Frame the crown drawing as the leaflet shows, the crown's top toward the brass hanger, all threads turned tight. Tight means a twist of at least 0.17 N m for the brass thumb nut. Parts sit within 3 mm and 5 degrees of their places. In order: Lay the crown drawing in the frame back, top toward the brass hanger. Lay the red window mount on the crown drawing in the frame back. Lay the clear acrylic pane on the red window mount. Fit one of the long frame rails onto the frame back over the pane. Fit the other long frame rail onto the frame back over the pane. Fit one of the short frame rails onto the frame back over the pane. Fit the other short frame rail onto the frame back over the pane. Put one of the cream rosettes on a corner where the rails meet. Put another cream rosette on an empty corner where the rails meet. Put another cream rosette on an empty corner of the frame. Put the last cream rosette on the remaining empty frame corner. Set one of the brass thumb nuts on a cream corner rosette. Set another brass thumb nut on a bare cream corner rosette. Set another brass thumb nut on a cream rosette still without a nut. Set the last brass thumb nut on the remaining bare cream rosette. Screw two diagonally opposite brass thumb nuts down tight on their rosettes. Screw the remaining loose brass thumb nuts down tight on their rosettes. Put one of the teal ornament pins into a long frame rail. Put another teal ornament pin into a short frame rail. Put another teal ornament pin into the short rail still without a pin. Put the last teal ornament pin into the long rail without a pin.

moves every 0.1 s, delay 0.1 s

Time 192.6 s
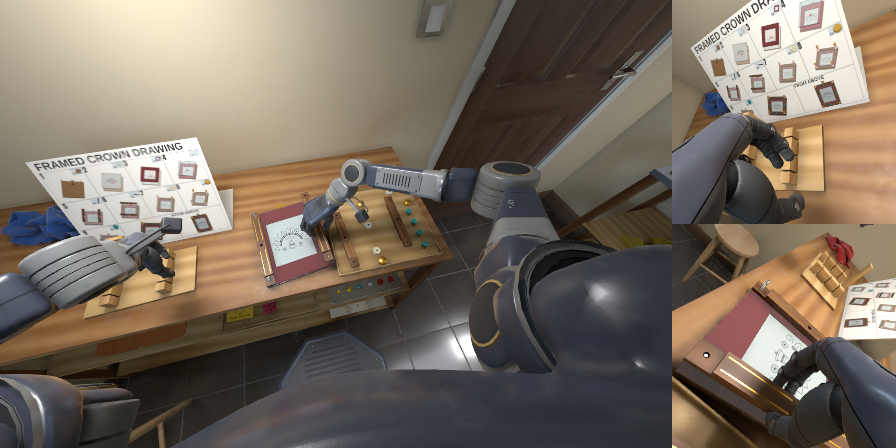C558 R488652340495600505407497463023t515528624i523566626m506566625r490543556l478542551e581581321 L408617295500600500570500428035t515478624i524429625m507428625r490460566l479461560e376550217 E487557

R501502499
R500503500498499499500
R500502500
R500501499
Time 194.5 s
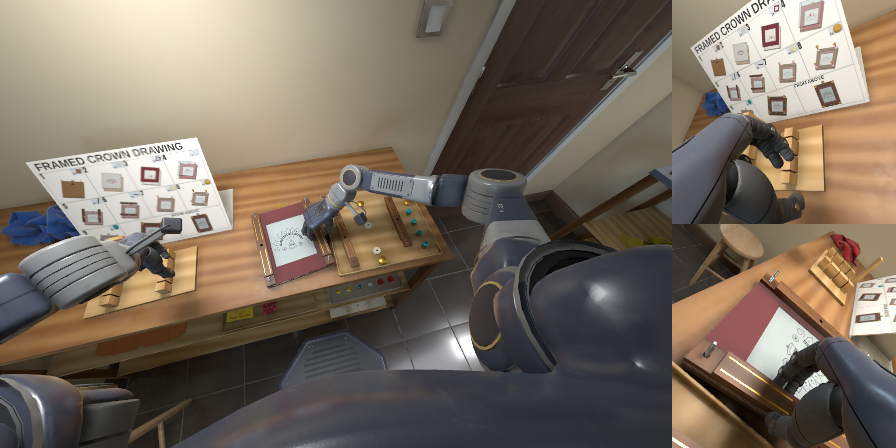C558 R488659340496600501408497461023t515528624i523566625m506566625r490543556l478542551e578585320 L408617295500600500570500428035t515478624i524429625m507428625r490460566l479461560e376550217 E487557

R502500499
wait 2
Rt501509498i499494499m500496498
Rt500500501i500500501m500499500
Rt500498500i500502500m500502500
Rt500497500i500503500m500503500
Rt500497499i500504499m500504499
Rt500495500i500506500m500505500r500499502l500499501
Ri500506500r500496504l501497503
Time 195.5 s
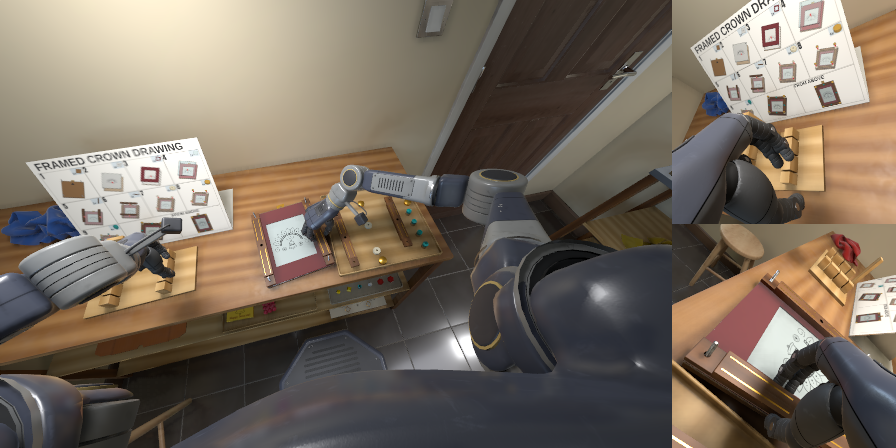C558 R488659340496600501408497461029t515525624i523569626m506569625r490543556l478542551e579585320 L408617295500600500570500428035t515478624i524429625m507428625r490460566l479461560e376550217 E487557

Ri500505500r500499505l501498506
Rr500499503l500499504
Rr500501505l500500502
R501496499l500500502
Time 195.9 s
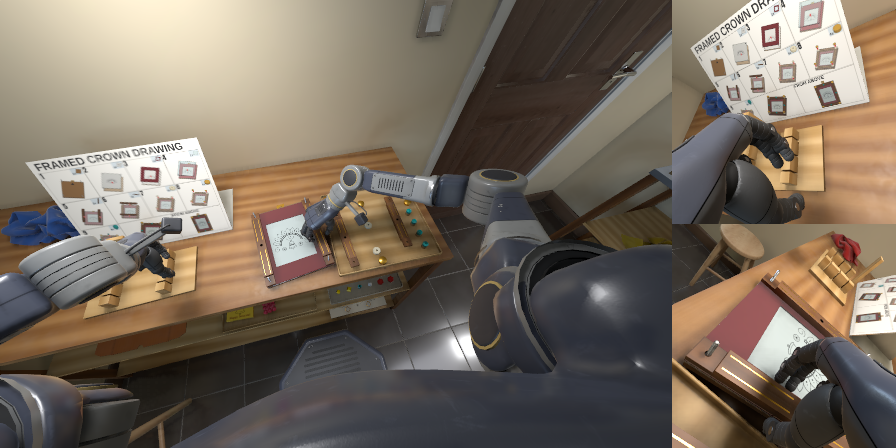C558 R488659340496600501408497461037t515521624i523574625m506573625r490541560l478540556e579585320 L408617295500600500570500428035t515478624i524429625m507428625r490460566l479461560e376550217 E487557

R501489499
R501482500i500499500m501500500r500500502
R500478499i500498500l500500502
R503478499500501500500e504485504
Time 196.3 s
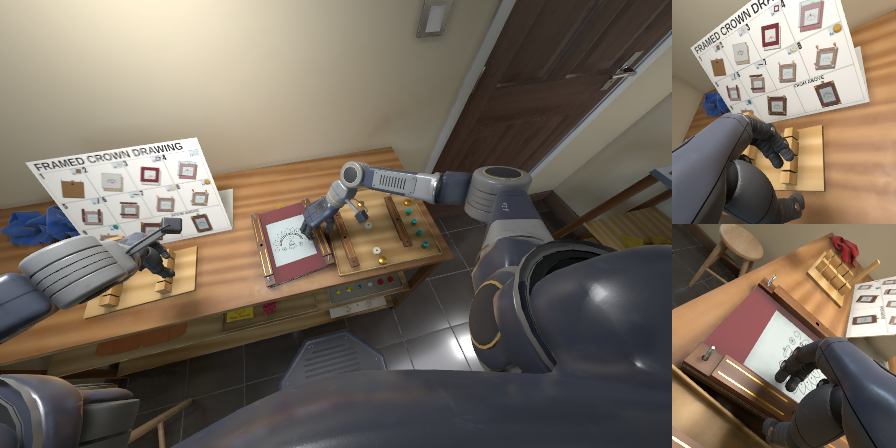C558 R488655340496600501408497461038t515521624i523575625m506573625r490541564l478540557e580583321 L408617295500600500570500428035t515478624i524429625m507428625r490460566l479461560e376550217 E487557

R509481499r500499501
R518485499499502499500l501500501
R527487498499503498500r500499501
R533492498499504498500l501499501
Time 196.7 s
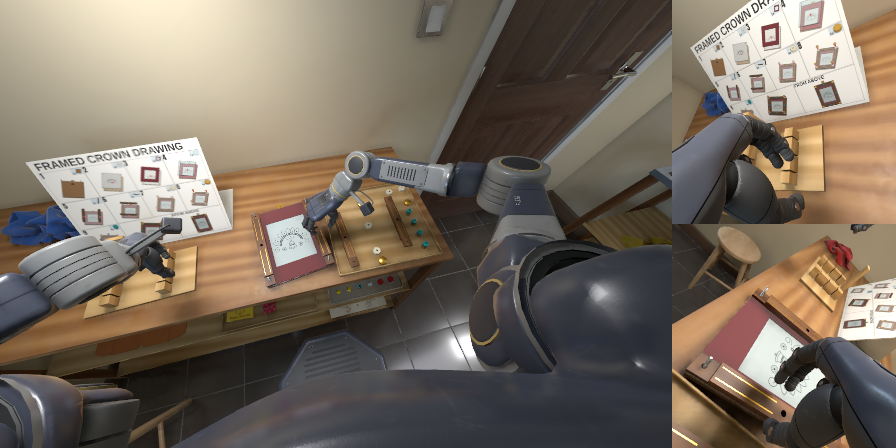C558 R492647340497600501407497463037t515521624i523573625m507573625r490541566l478540559e584577321 L408617295500600500570500428035t515478624i524429625m507428625r490460566l479461560e377550217 E487557

R535499497499504499500e526494485
R531505498500503499500e520497487
R522510498500502499500
R513513498499501499500
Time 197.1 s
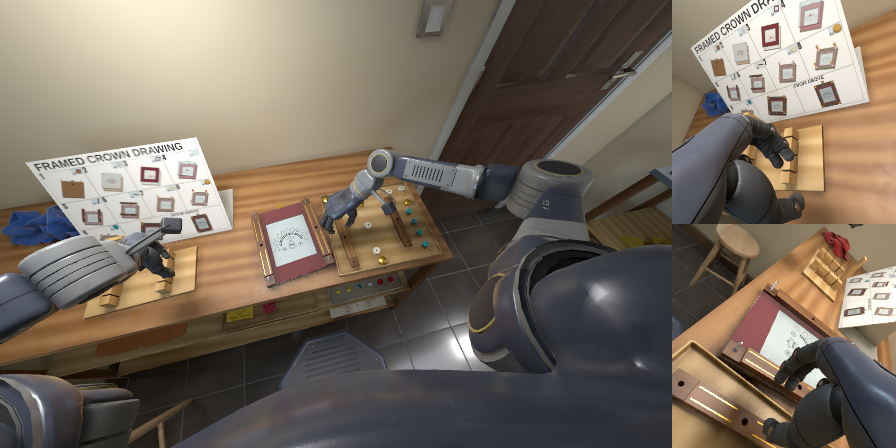C558 R506645340499600501405499468037t515521624i523573625m507573625r490540566l479539560e595575315 L408617295500600500570500428035t515478624i524429625m507428625r490460566l479461560e376550217 E487557

R506511499
R501507500
hold
hold
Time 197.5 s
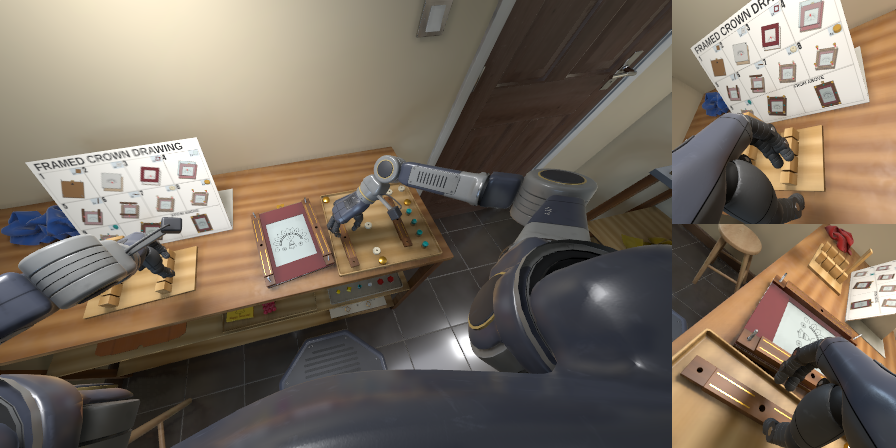C558 R509650340500600500405500469037t515521624i523573625m507573625r490540566l479539560e596578313 L408617295500600500570500428035t515478624i524429625m507428625r490460566l479461560e376550217 E487557

R501499499
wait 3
R500499500
hold
R500499499
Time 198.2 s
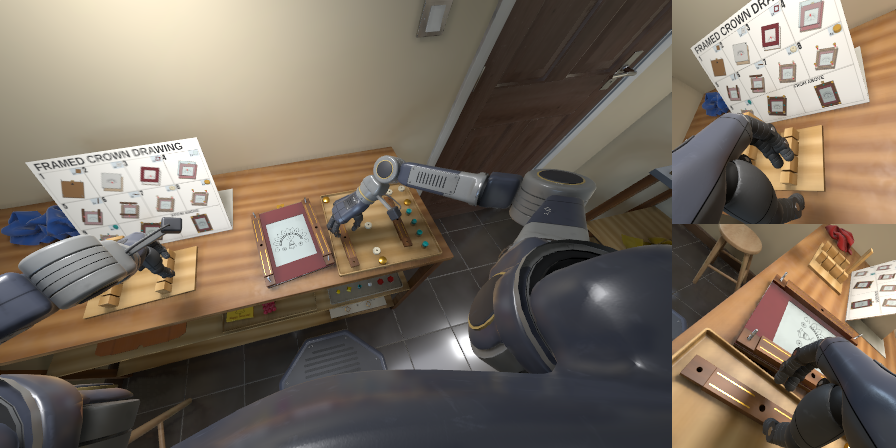C558 R509650340500600500405500469037t515521624i523573625m507573625r490540566l479539560e596578313 L408617295500600500570500428035t515478624i524429625m507428625r490460566l479461560e376550217 E487557

hold
hold
R500506499
R500513500500501500500
R500516500
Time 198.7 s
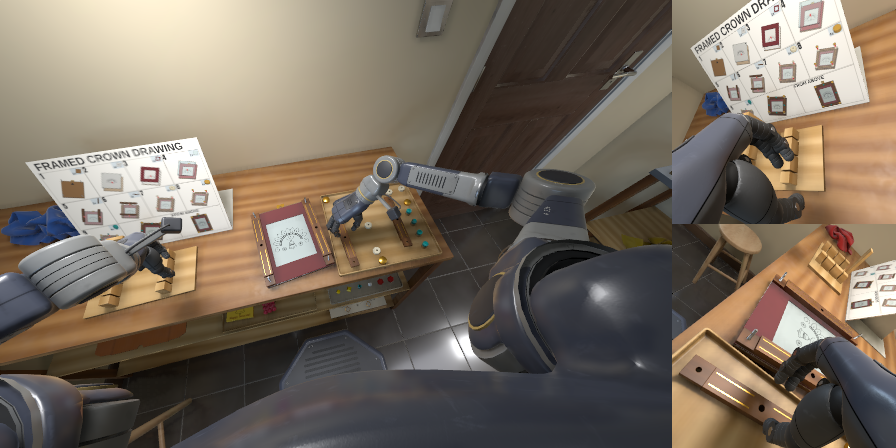C558 R509651340500600500405500469037t515521624i523573625m507573625r490540566l479539560e596578313 L408617295500600500570500428035t515478624i524429625m507428625r490460566l479461560e376550217 E487557

R501516499
R501516499501500500500e496507500
R500515499
R500511499
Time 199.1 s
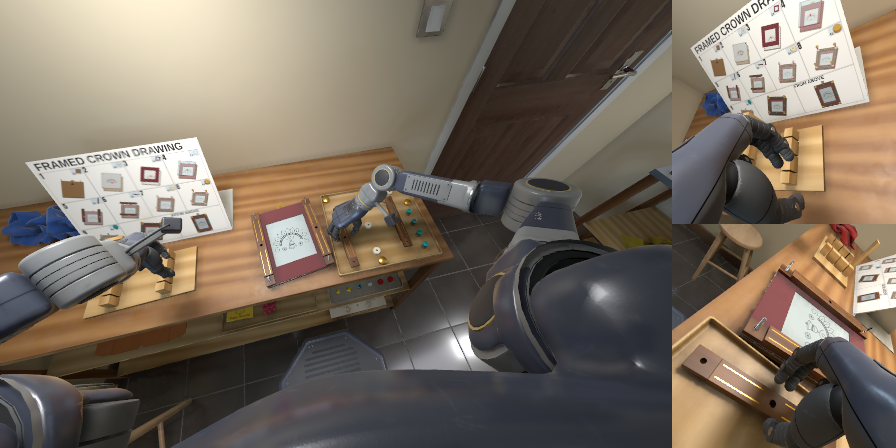C558 R509658340500600500405500470037t515521624i523573625m507573625r490540566l479539560e595582312 L408617295500600500570500428035t515478624i524429625m507428625r490460566l479461560e376550217 E487557

R500507499
R500503499
hold
Rt500504500i500496500m500495500
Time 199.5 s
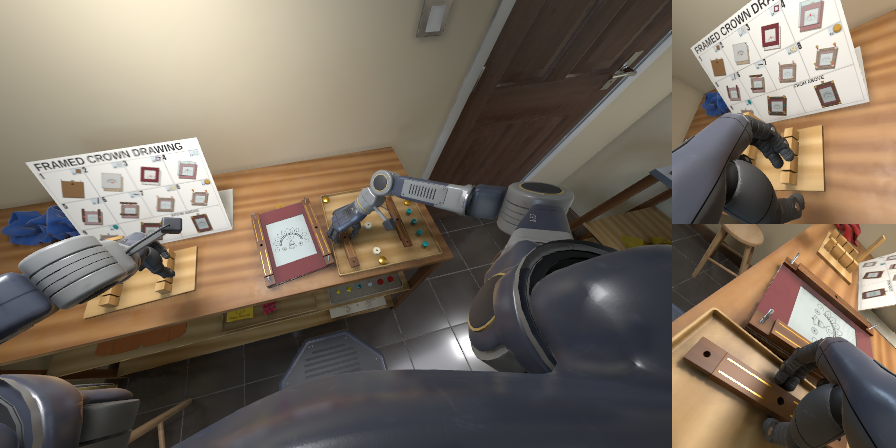C558 R509662340500600500405500470037t515521624i523573625m507573625r490540566l479539560e594584312 L408617295500600500570500428035t515478624i524429625m507428625r490460566l479461560e376550217 E487557

Rt500505500i500495500
Rt500505500m500495500
Rt500505500i500495500m500494500
Rt500505500i500495500m500495500
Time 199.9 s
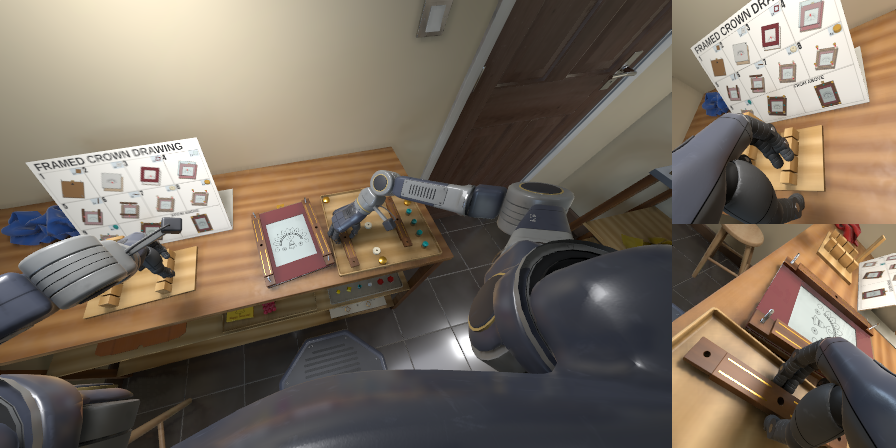C558 R509662340500600500405500470029t515525625i523569625m507568625r490540566l479539560e594584312 L408617295500600500570500428035t515478624i524429625m507428625r490460566l479461560e376550217 E487557

Rt500502500i500495500m500499500
Rt500503499i500499500m499498499
Rt501508498i500498499m499496498r500500499l500500499
Rt501512497i499497499m499494498r500500497l500500497
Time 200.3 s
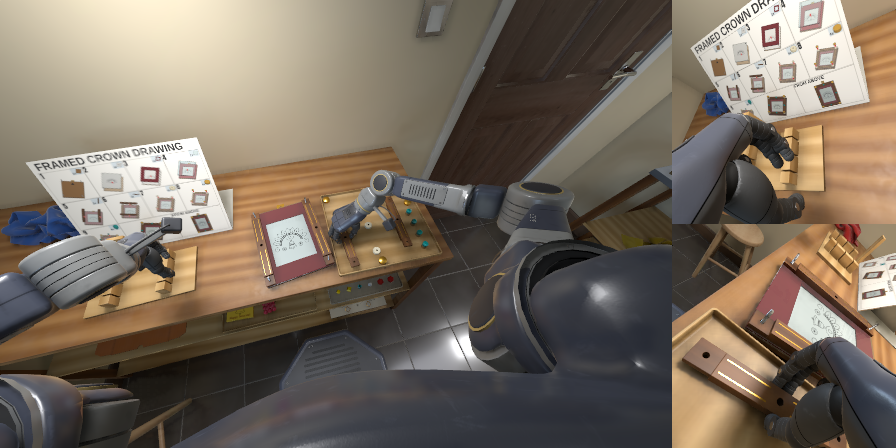C558 R509662340500600500405500470025t515525625i524566626m507566626r490540566l479539560e594584312 L408617295500600500570500428035t515478624i524429625m507428625r490460566l479461560e376550217 E487557

Rt501513497i499495499m500494498l501500497
Ri499495499m500493498r500500497
Ri500494498r500500497l501501497
Rr500500497
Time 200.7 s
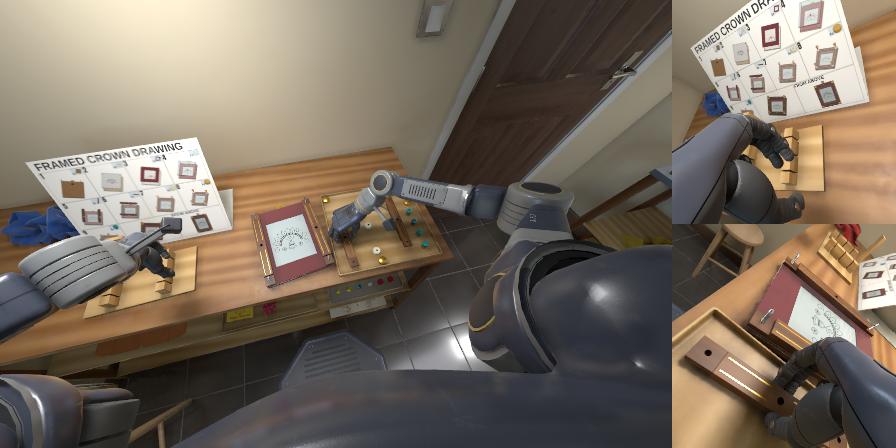C558 R509662340500600500405500470024t515527624i523566626m506566625r490540564l479539557e594584312 L408617295500600500570500428035t515478624i524429625m507428625r490460566l479461560e376550217 E487557

Rm500494498r500500497
Ri499495499r500500497l500500498
R501498499
R501490499r500501497l500500498
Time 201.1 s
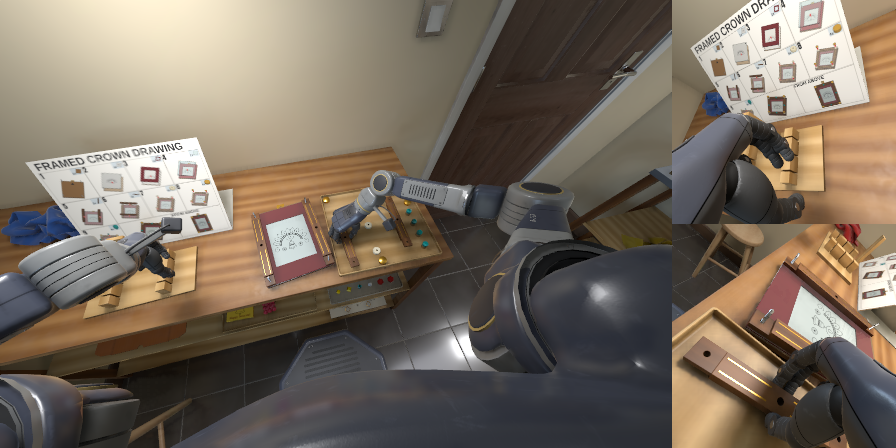C558 R509662340500600500405500470024t515527624i524566625m506565626r490540559l479540554e594584312 L408617295500600500570500428035t515478624i524429625m507428625r490460566l479461560e376550217 E487557

R500481500
R499477500e503486504
R498477500r499501499l500501499e502487504
R496482501500503500500e500490504
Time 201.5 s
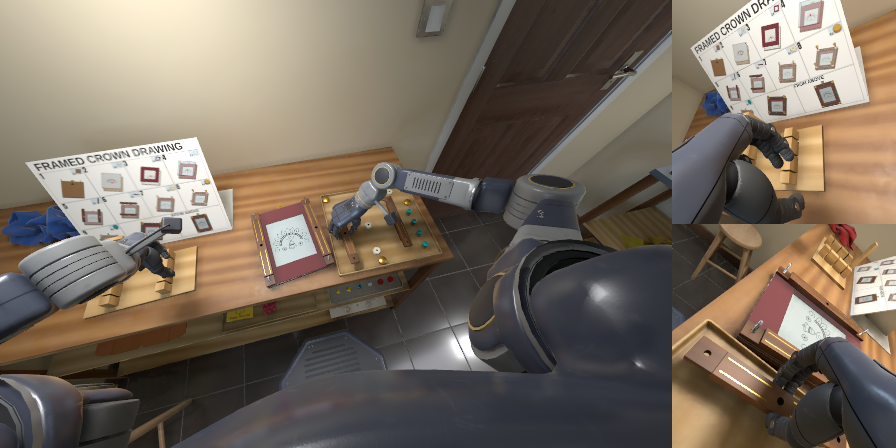C558 R509654340500600501405500470024t515527624i523566625m506565626r491541557l479540552e595581313 L408617295500600500570500428035t515478624i524429625m507428625r490460566l479461560e376550217 E487557

R493488503500506500500e499494503
R488491505500510500500r500501499l500501499e497493505
R483491508500514500500e493491508
R479492510500517500500e491489510
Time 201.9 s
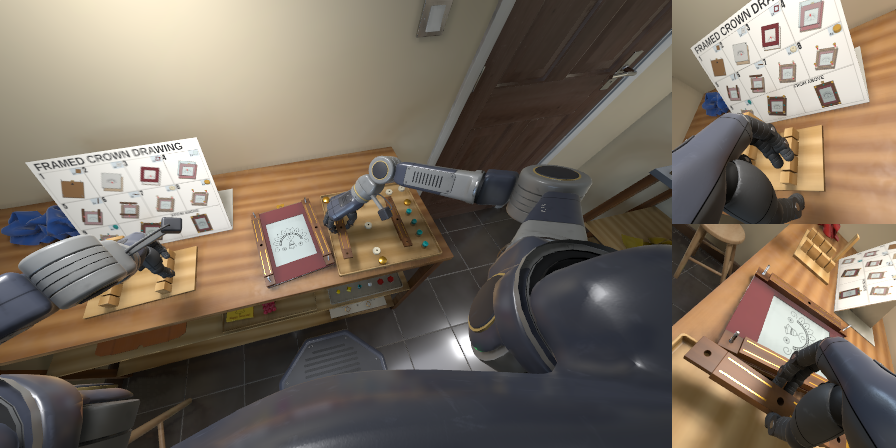C558 R504649342500600500402500481024t515527624i523566625m506565626r490542556l478541551e595577314 L408616295500600500570500428035t515478624i524429625m507428625r490460566l479461560e376550217 E487557

R477494511500518500500e488488512
R477495510500518500500e484486514
R477495510500518501500e483483514
R477497510500519501500e479482515
